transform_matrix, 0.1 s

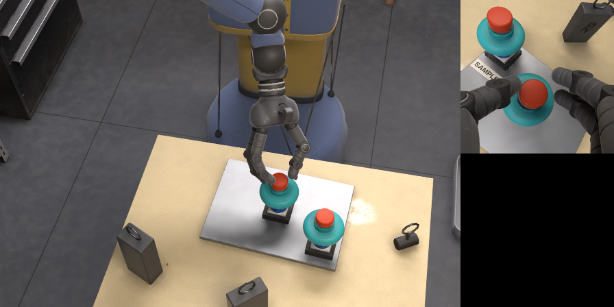R 762 115 171, 64 19 -75, 45 -88 16, 39, tips 0 -31 177, 15 27 177, -15 33 179. Base. Camera 1621 224 1404, -58 -15 -80, -19 98 -5
matrix: 0.622 0.454 0.637 0.762 0.443 -0.876 0.191 0.115 0.645 0.163 -0.746 0.171; gripper: 0.039; thumb: 0.000 -0.031 0.177; index: 0.015 0.027 0.177; middle: -0.015 0.033 0.179
base: 0.000 0.000 0.000

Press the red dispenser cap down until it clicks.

matrix: 0.622 0.454 0.638 0.766 0.443 -0.876 0.191 0.100 0.645 0.164 -0.746 0.182; gripper: 0.041; thumb: 0.000 -0.032 0.176; index: 0.015 0.031 0.178; middle: -0.015 0.032 0.178
